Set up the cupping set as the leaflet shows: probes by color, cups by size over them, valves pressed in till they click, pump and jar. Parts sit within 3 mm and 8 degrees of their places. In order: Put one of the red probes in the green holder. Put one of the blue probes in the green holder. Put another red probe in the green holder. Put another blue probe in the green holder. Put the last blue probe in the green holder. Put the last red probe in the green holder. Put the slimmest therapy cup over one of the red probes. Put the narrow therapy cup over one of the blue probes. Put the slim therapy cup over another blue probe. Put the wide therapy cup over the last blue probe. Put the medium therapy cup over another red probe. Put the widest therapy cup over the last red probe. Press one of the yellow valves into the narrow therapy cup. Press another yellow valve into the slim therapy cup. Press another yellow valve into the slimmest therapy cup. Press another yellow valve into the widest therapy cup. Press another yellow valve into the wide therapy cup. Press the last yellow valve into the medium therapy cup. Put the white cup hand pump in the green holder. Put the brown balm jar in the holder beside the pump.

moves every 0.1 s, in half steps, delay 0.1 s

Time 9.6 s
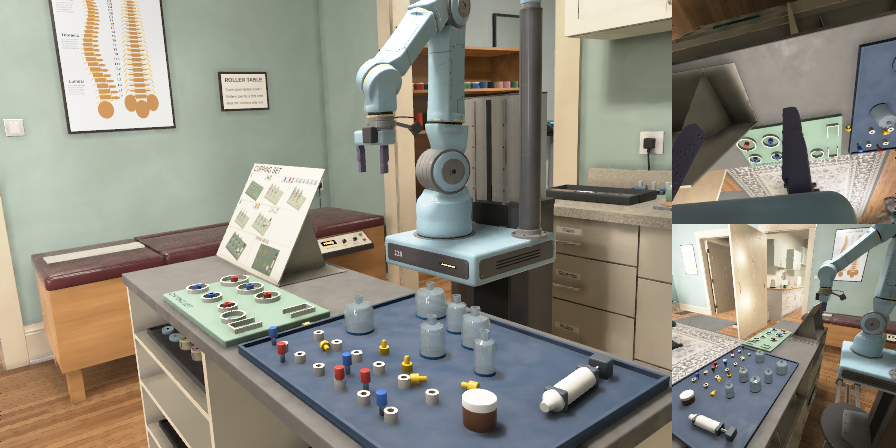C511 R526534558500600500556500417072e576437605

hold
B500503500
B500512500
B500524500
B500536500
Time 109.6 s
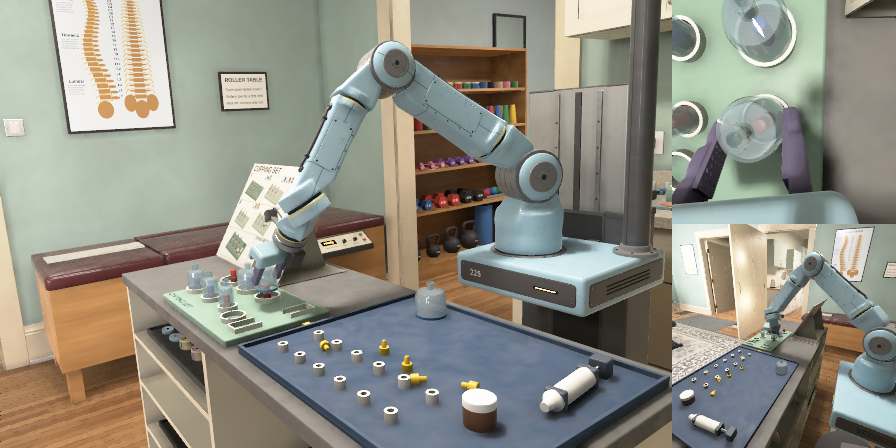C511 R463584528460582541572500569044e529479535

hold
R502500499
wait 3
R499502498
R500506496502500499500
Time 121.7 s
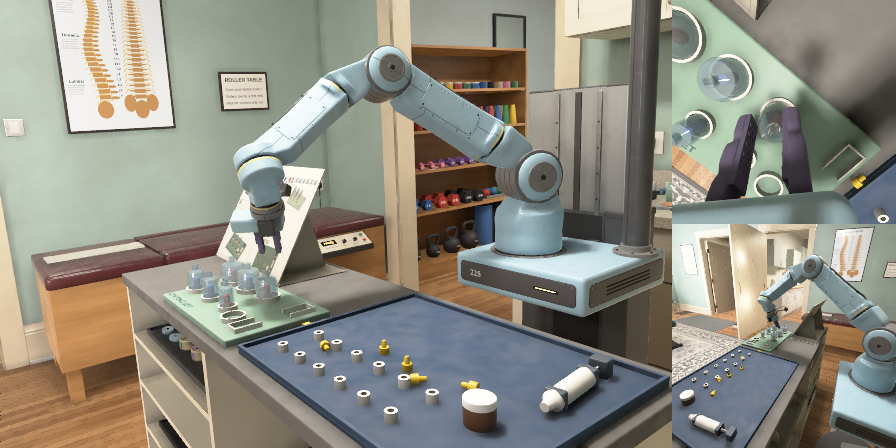C511 R467569526506590542599500485024e527481535

R564500401494548500500
R563500404494548502500e510500466
R562502402496550501500e511502468
R563502404496550501500e513500467
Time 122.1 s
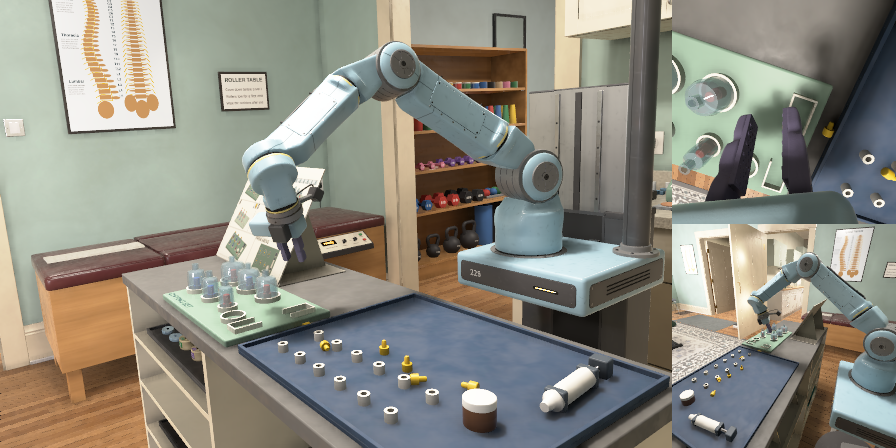C511 R481569504519592534587500451024e530481526

R562500402495548504500
R563500404495548504500
R563500404497550503500
R561500404497550503500
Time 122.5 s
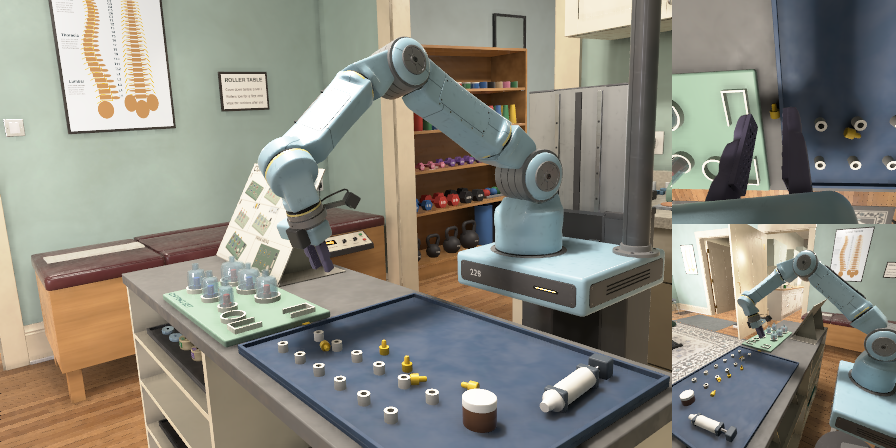C511 R496569480528594521559500419024e535480516

R559500405496548506500
R560500407498548505500
R561500404498550505500
R559500405498548505500
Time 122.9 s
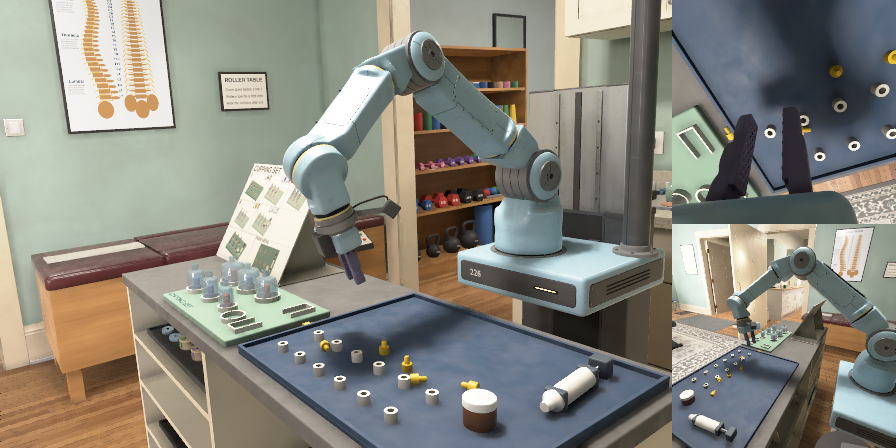C511 R507569462529595510530500405024e539479509

R559500405498548505500
R559500405500550504500e534502456
R560502407500548506500e538504455
R558512410500548506500
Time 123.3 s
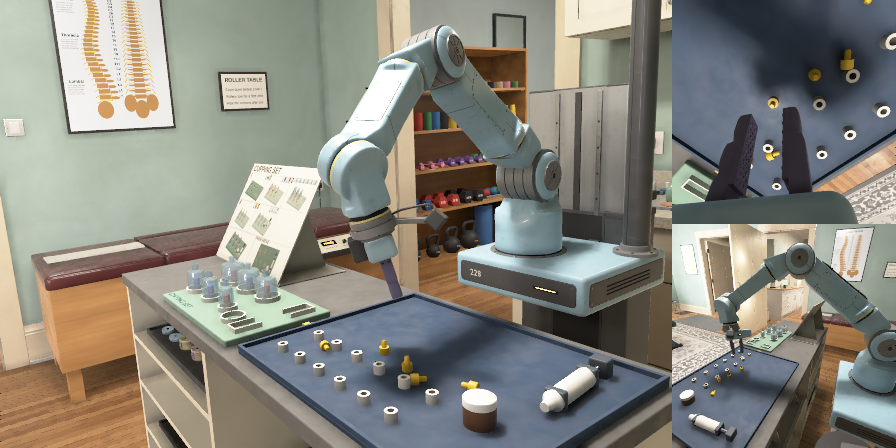C511 R522569439526596497489500401024e549479497

R557524412500550506500
R548538422501546504500
R541548436501540504500
R528546452501532504500
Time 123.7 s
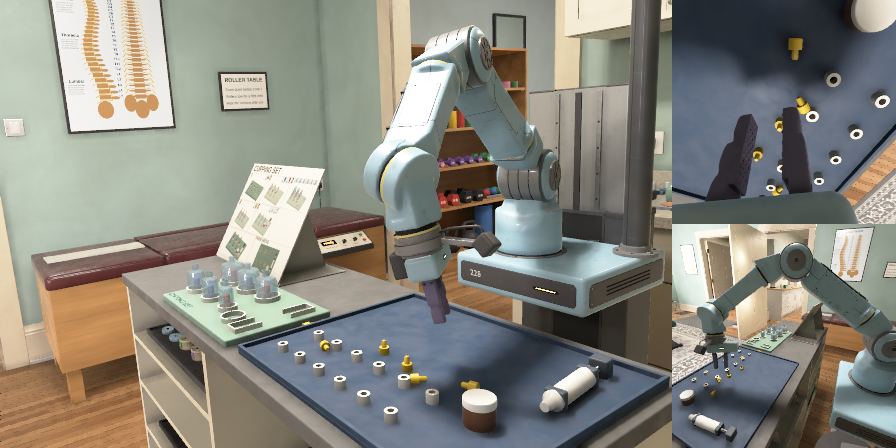C511 R533576420521597490456500410024e558484485

R520534468501524504500
R510520483501514502500
R506510493
hold
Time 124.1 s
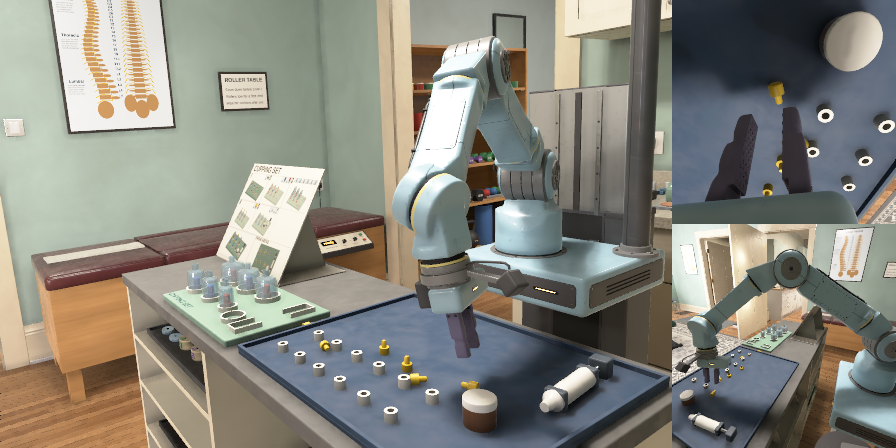C511 R537582414517598489443500418024e560487481

R500500500
hold
hold
R501506497506500509500
R505512496513500521500
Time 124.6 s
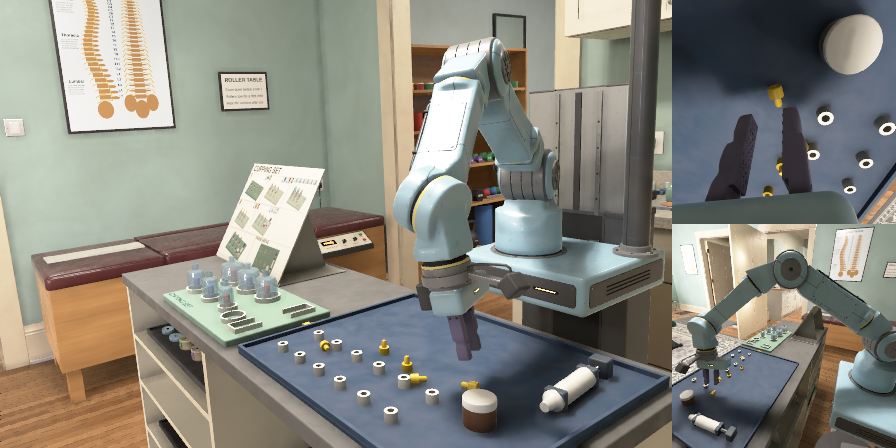C511 R537582414516598489443500418024e562487480

R510520494522500532500
R510526494529500540500
R510528494531500544500
R509526494528500543500
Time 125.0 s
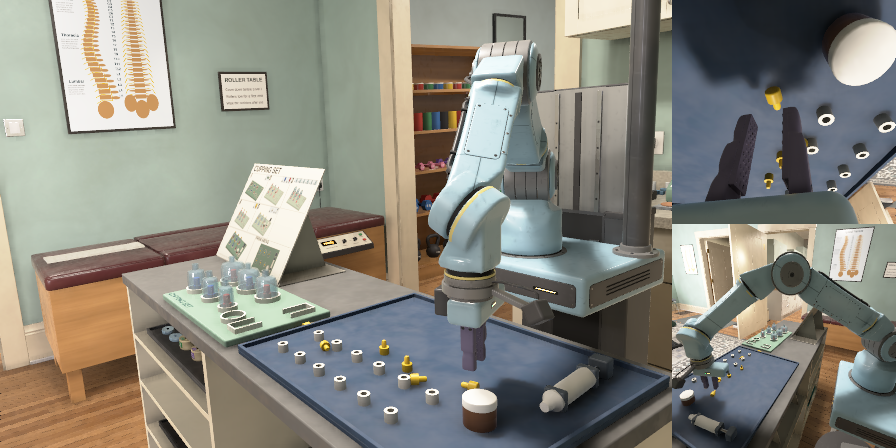C511 R539586413496600503443500418024e573490472

R504522499523500536500
R500520500518500527500
R495518504511500517500
R493518505506500510500
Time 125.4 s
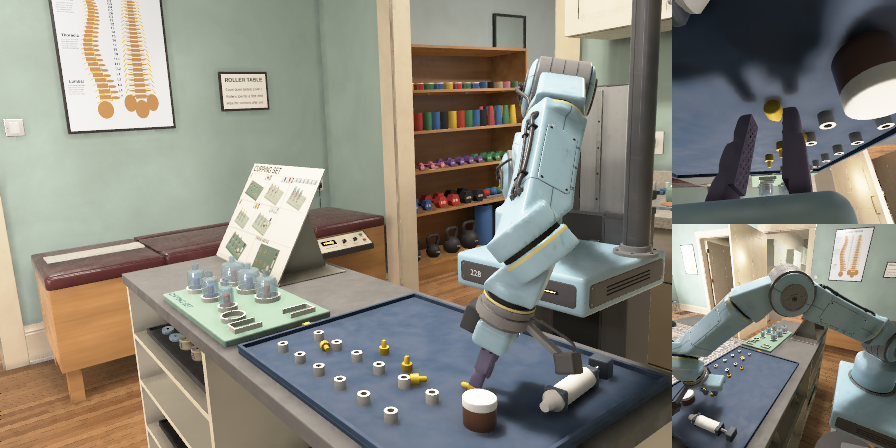C511 R540592412469593521443500418024e589500461

R496514506
R500510504502500499477
hold
R498502501500500500500
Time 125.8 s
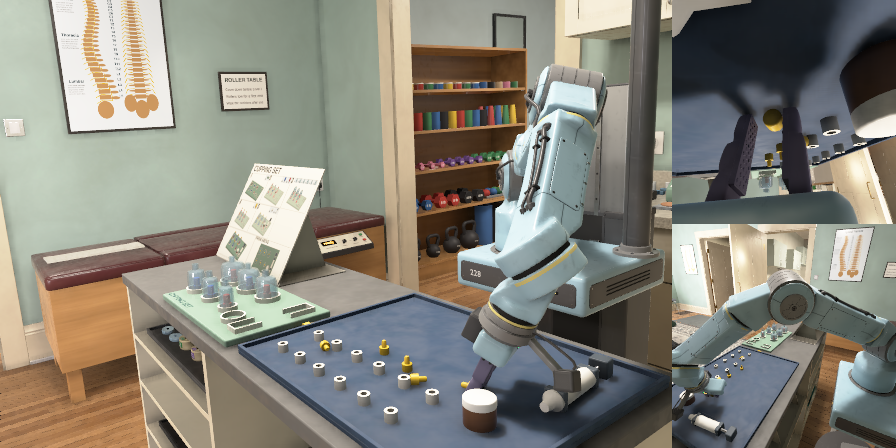C511 R539594413467591523443500418017e589501461

hold
hold
hold
R500496500
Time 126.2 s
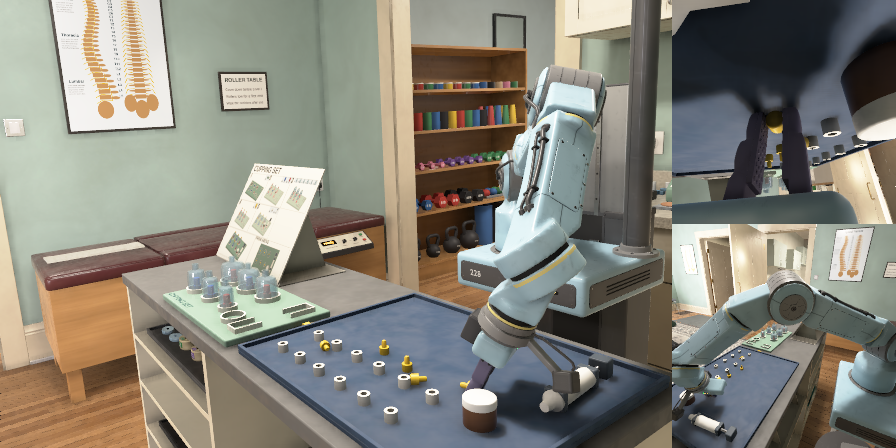C511 R539594413467591523443500418014e590501461

R496482506499494498500
R488466513496486495500
R473450528493474488500
R460440544490460480500
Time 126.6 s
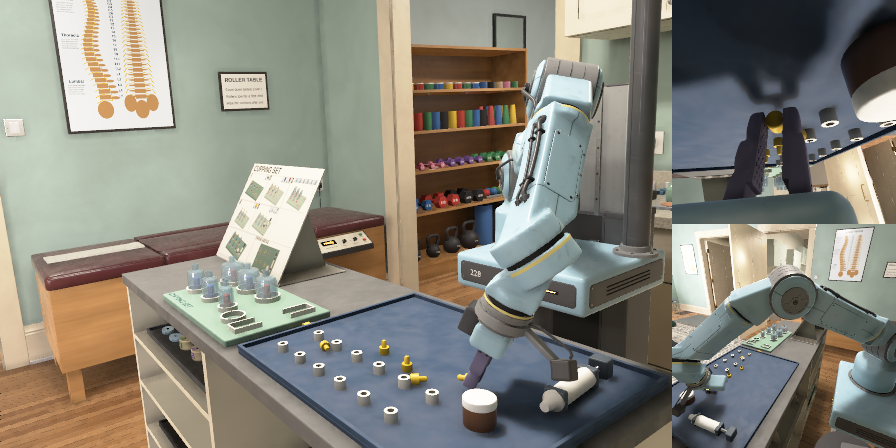C511 R537589415467593519450500414014e586493466

R450432557490450476500
R447430560493448473500
R440438565495446472500e400440601
R436452571497446471500
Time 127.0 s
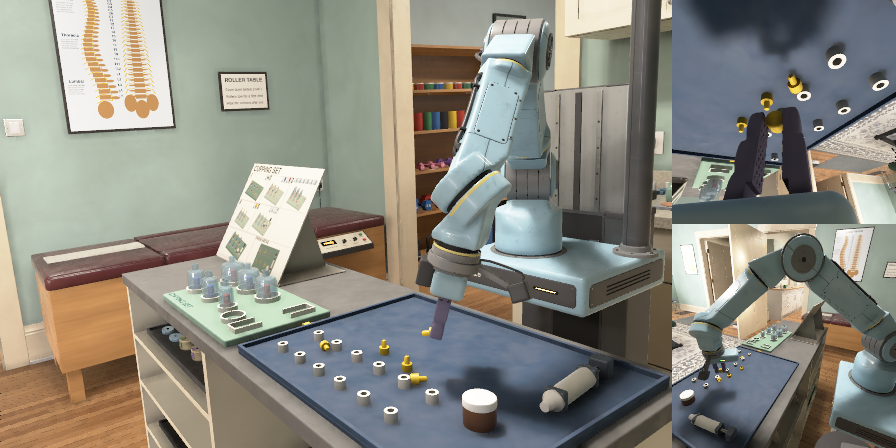C511 R526575428481598503484500401014e568475485

R432472577501446471500
R429488580503444471500
R426496584506444472500
R426498584508446473500
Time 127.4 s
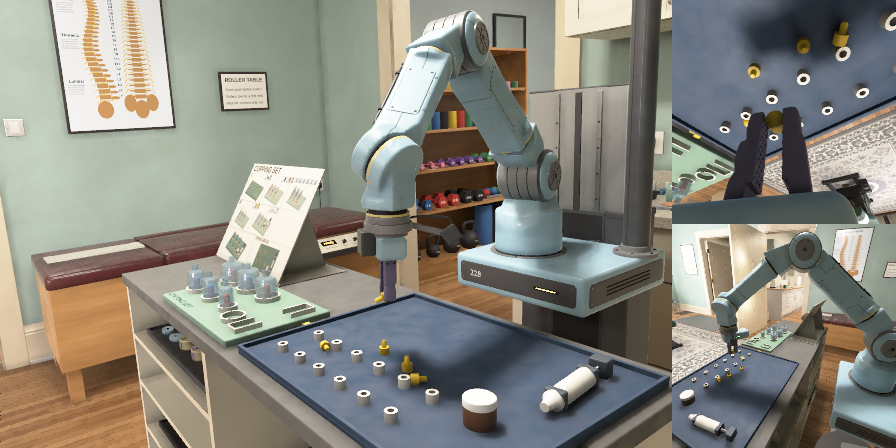C511 R511569445502600501525500403014e549475502

R426500584513444473500
R424502584516444474500
R426502584517444478500
R425502586518444480500
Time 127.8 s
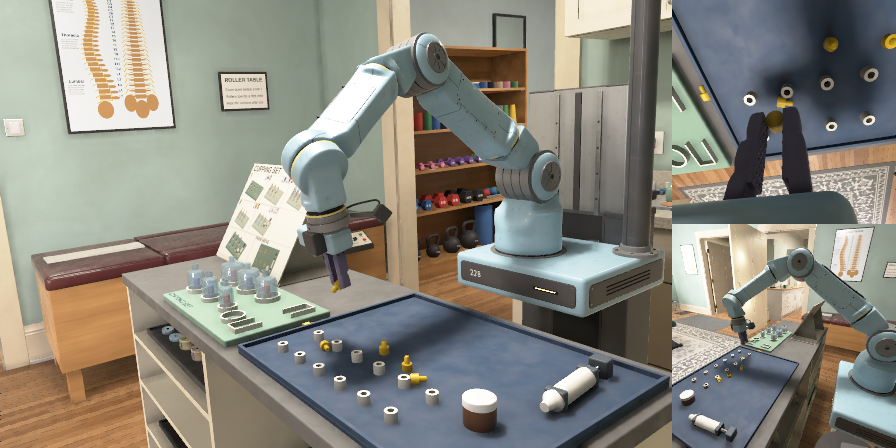C511 R495569464519597515562500422014e536484509

R425500586521444483500
R423500587524444484500
R423500587527444487500
R423502587526444490500
